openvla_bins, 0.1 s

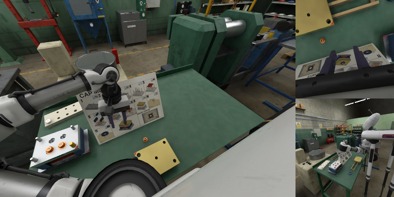R -128 110 470, 4 86 51, -93 23 -30, 42. Base. Head -26 47. Camera 605, 0 -68 -73

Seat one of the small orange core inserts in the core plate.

143 132 138 124 137 134 98 128 128 128 128 128
